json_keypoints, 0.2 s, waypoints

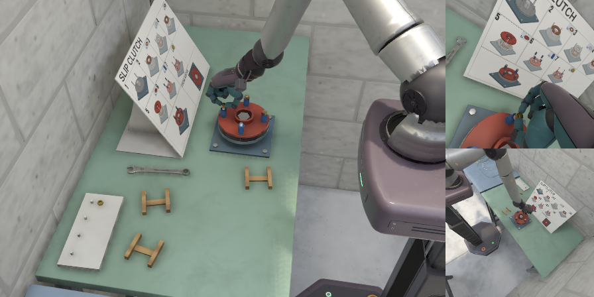R 476 -334 956, 0 0 -100, 96 -27 0, 2, tips 18 34 106, 18 58 108, 6 43 68, -10 41 61, -21 40 55. Base. Camera 308 679 1875, 11 -68 -73, -99 -16 0
{"arm": {"points": [476.8, -334.2, 1075.9, 465.8, -331.3, 956.0, 486.9, -337.2, 955.9], "thumb": [17.6, 33.8, 105.9], "index": [18.3, 58.1, 107.7], "middle": [6.3, 43.3, 68.0], "ring": [-9.6, 41.1, 61.0], "little": [-21.5, 40.0, 55.3]}, "base": [0.0, 0.0, 0.000]}

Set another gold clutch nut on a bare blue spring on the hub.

{"arm": {"points": [476.1, -334.2, 1069.3, 466.1, -331.7, 949.3, 486.7, -337.5, 949.4], "thumb": [17.6, 34.7, 105.6], "index": [18.3, 55.6, 106.5], "middle": [6.3, 43.4, 68.0], "ring": [-9.7, 41.1, 61.3], "little": [-21.3, 40.0, 55.3]}, "base": [0.2, 0.1, 0.000]}
